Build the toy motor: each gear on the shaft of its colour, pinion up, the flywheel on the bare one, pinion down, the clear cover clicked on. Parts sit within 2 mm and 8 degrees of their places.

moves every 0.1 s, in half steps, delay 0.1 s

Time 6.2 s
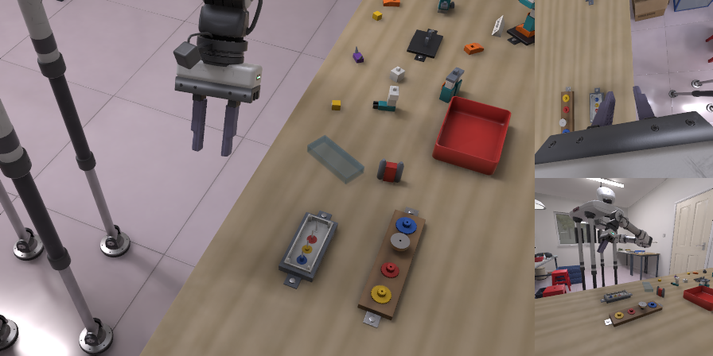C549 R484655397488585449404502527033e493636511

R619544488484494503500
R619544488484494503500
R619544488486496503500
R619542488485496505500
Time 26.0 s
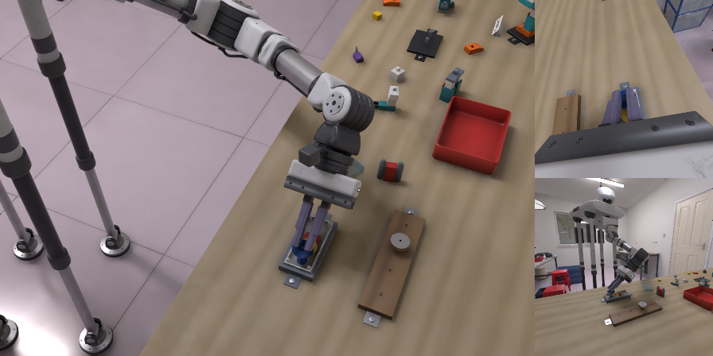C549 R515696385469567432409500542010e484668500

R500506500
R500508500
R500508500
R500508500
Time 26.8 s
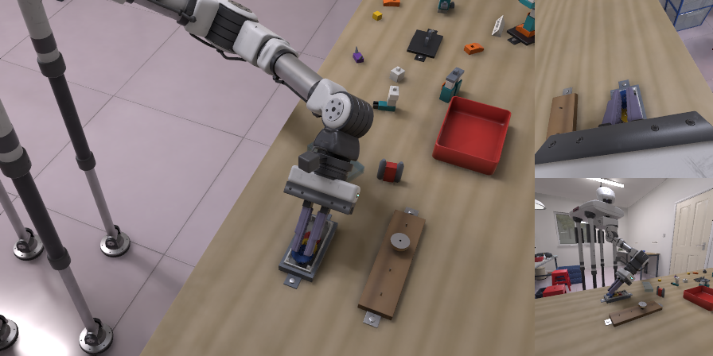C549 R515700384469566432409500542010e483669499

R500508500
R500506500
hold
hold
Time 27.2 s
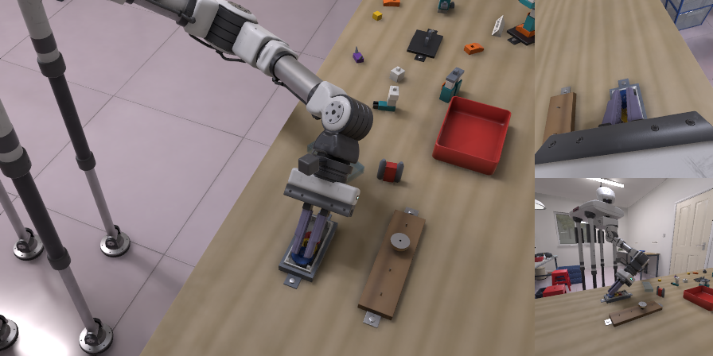C549 R515701384469566432409500542010e483669499

R500502500500500500532
hold
hold
hold
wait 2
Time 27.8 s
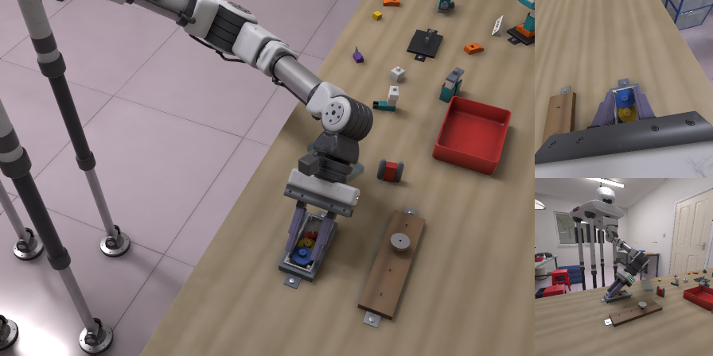C549 R515701384469566432409500542040e483670499

R500496500
R500482500
R506466502
R537458509500494500500
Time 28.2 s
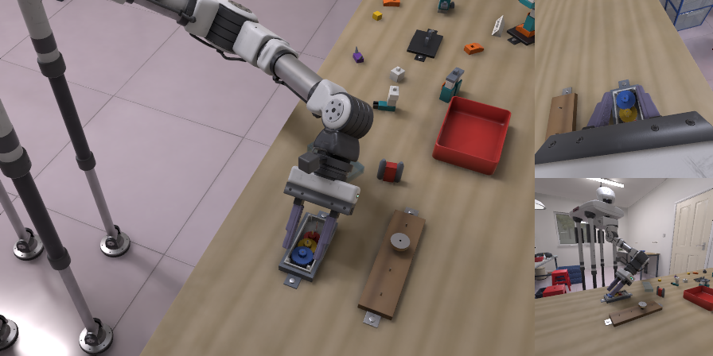C549 R515699385469566432409500542042e483669499

R575460516500488500500
R604474523500482500500
R618486526500478500500
R624492528500478500500
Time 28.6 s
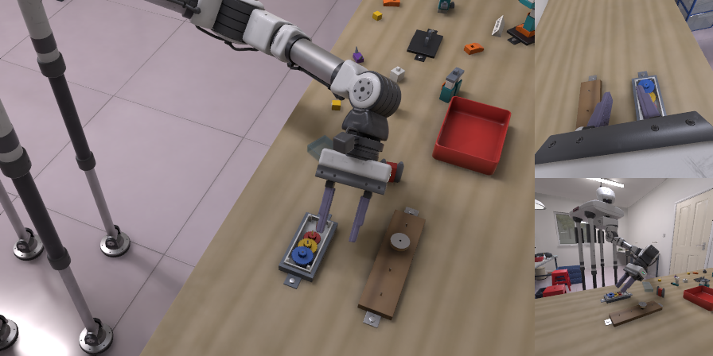C549 R532692388475567430406500533042e487663498

R621496524500478500500
R596512516501482498500
R566528505501488498500
R534536495
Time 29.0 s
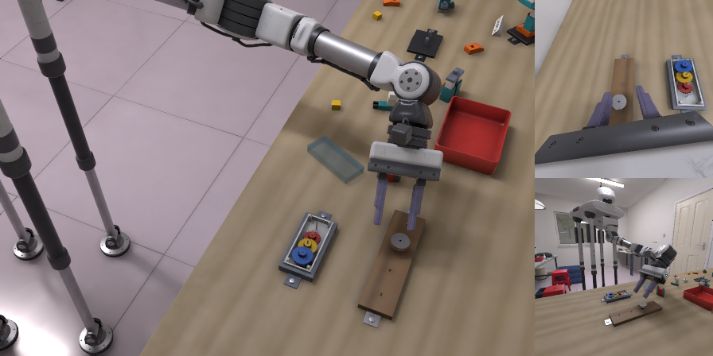C549 R554693392485567427402500520042e490655491

R512534490501496498500
R500528489
R496522492
R499514496
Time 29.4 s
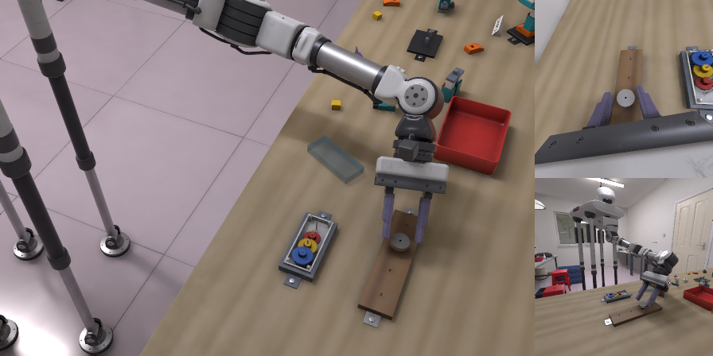C549 R557699390487567427402500518042e490655485

hold
R500500500
hold
R500500500500500500460
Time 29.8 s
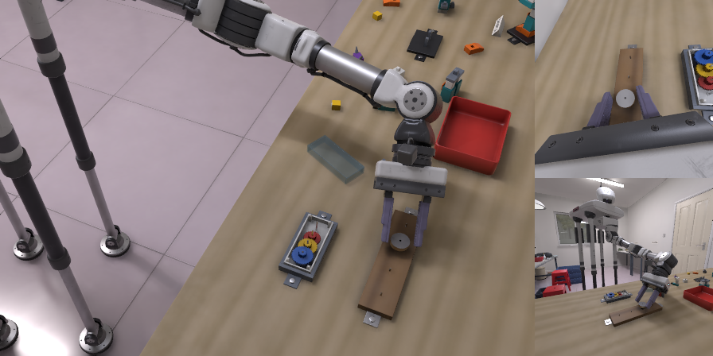C549 R557700390487567427402500518042e490656485

R500500500500500500460
R500500500500500500460
R500500500500500500467
R500498500
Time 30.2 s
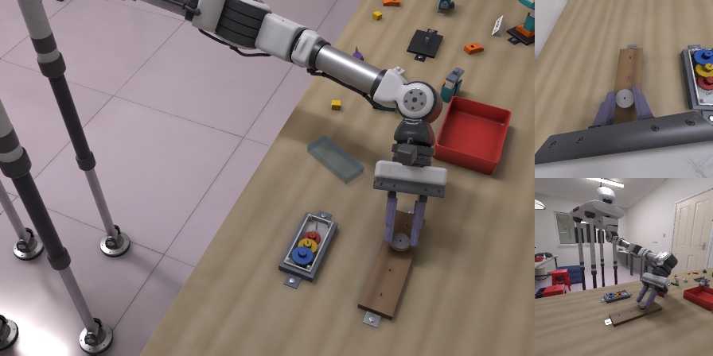C549 R557700390487567427402500518030e490656485

R500490500
R500480500
R500474500
R497472501
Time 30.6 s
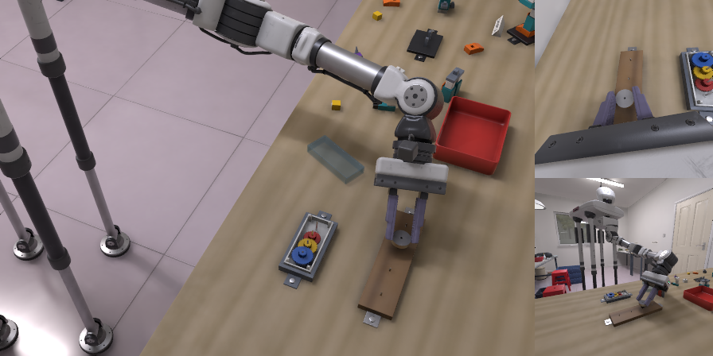C549 R557698390487567427402500518030e490655485

R490462503500502500500
R476454506497506501500
R439466516497514501500
R399484527500522500500
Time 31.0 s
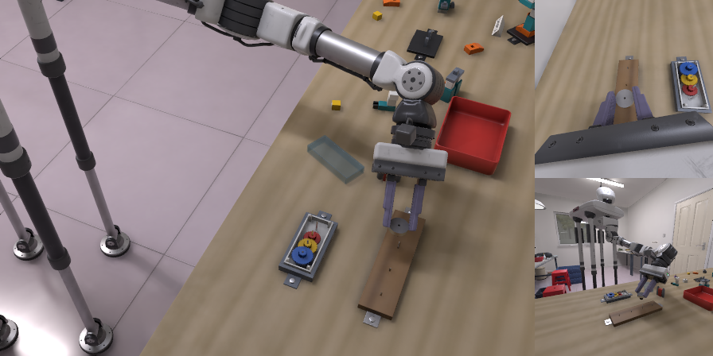C549 R553690391485566427402500520030e491654489

R380496533500526500500e473548575
R377500534499528502500e469548561
R399512527499524502500
R427522518501518503500
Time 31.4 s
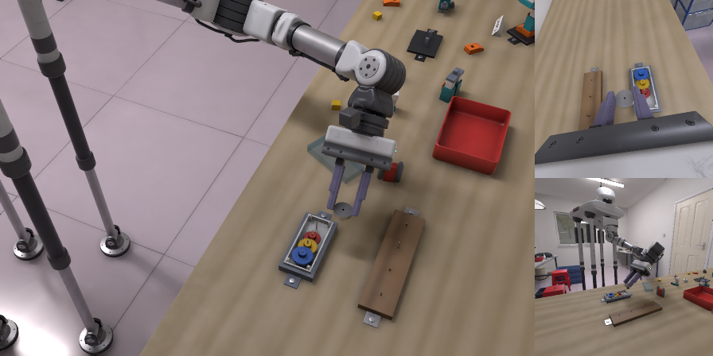C549 R529689398473566430407501537030e486662504

R461526509
R486522503500504500500
hold
R500504500
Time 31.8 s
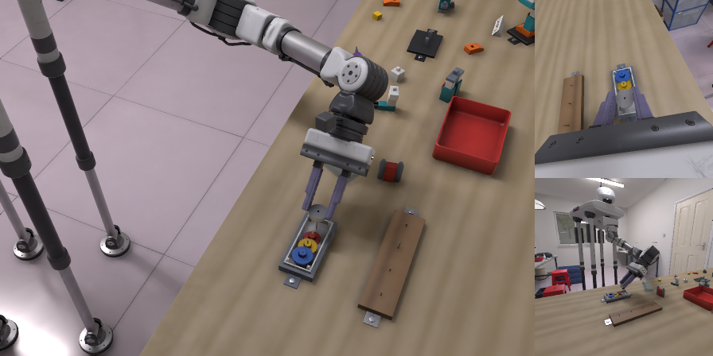C549 R522694400468566432410500543030e483667508

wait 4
R500502500
R500506500
R500510500
R501510498
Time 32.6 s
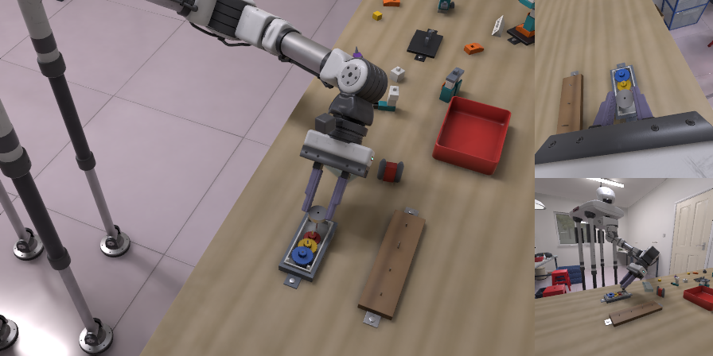C549 R522694400468566432410500543030e482667508

R500510500
R500510500
R500512500
R500512500
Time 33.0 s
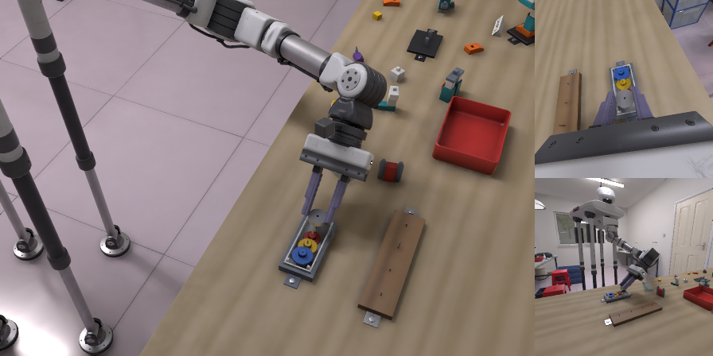C549 R522696400468566432410500543030e482668508

R500510500
R500510500
R500512500
R500512500
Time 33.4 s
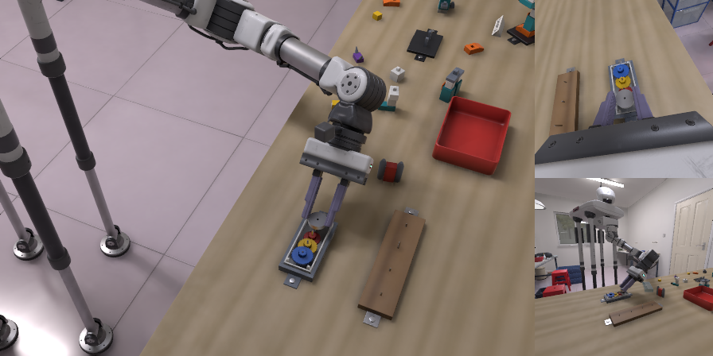C549 R522699400468566432410500543030e482669508

R500510500
R500508500
hold
hold
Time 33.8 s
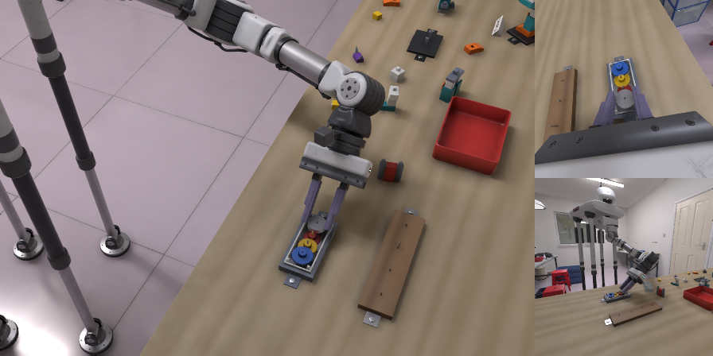C549 R522701399468566432410500543030e481670507

R500502500500500500536
hold
hold
hold
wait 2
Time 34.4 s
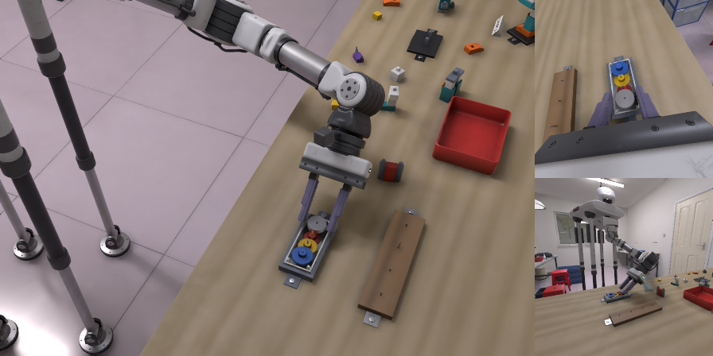C549 R522701399468566432410500543048e481670507

hold
hold
R500490500
R500472500
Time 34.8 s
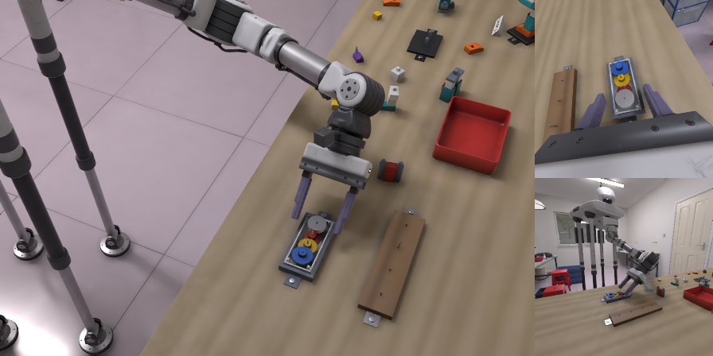C549 R522701399468566432410500543066e481670507

R503454514502490501500
R508446537502474501500
R513454558503460499500
R515474571504450499500
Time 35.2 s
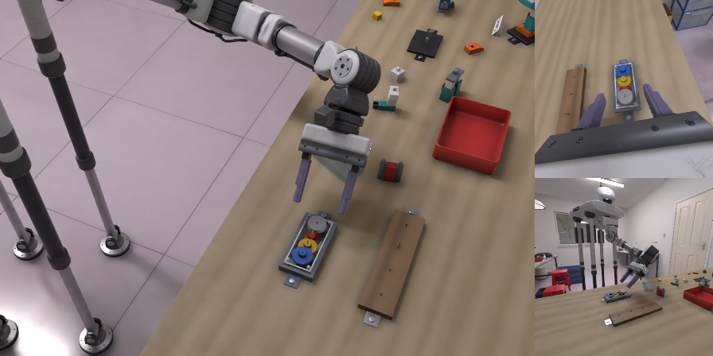C549 R523692404477567430405500531066e481668513

R516490580504444499500
R517498583504442501500e437530573
R518500585504442501500
R518500585504442501500
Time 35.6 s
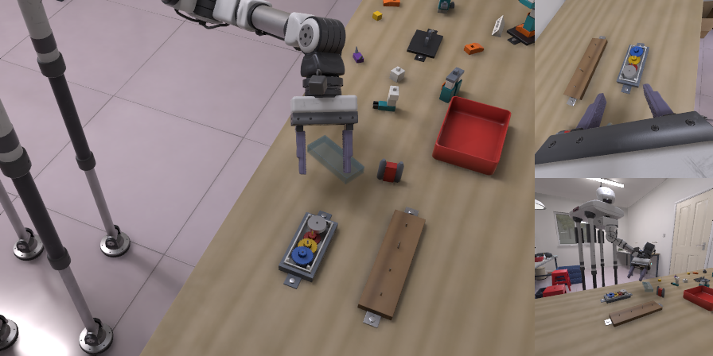C549 R527689421507569428400500491066e470672530

R516500585504444501500
R516502585503444503500
R515508578503450503500
R513512564503458503500
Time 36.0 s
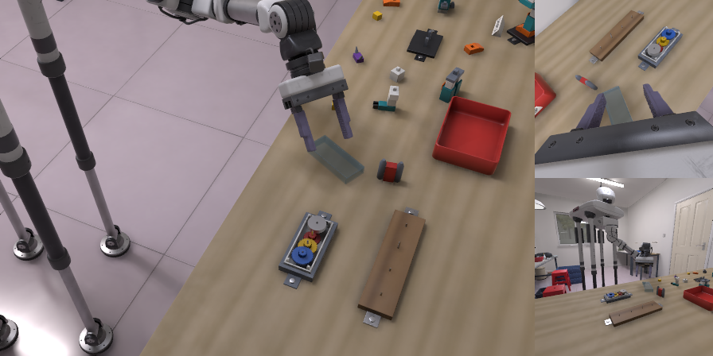C549 R531690439534571439413500452066e458677540

R508516543504472501500
R503518520
R501518504502496501500
hold
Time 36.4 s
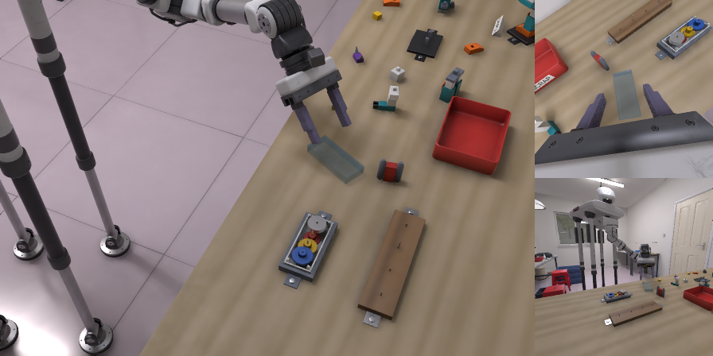C549 R532693447543573446422500438066e451680543

hold
hold
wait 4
R506516494500502500496
R511534487498502499500
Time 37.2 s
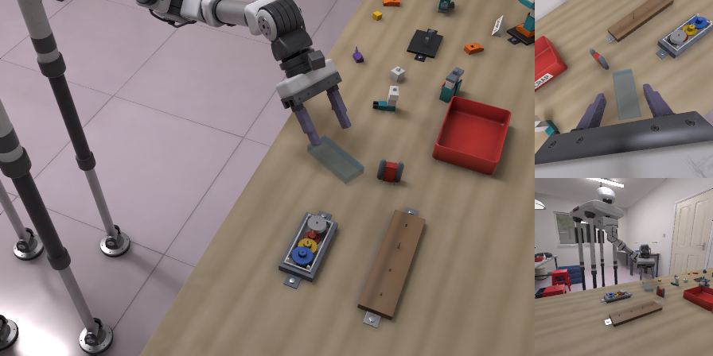C549 R532694447543573447422500437066e451681543

R512550483
R512554483
R511542487
R506524494e496514488
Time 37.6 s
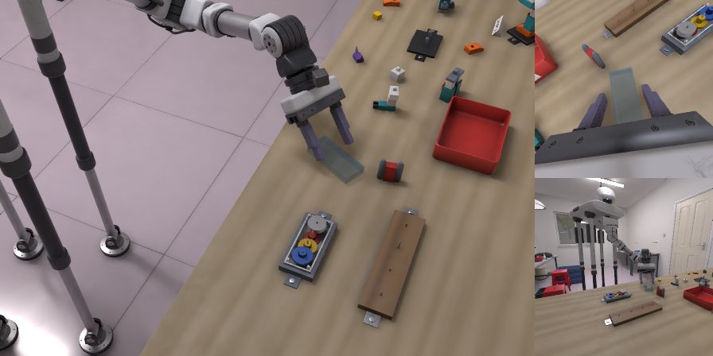C549 R535703444543572446422500438062e450684540

R503510499
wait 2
R500500500500500500460
R500500500500500500460
R500500500500500500460
hold
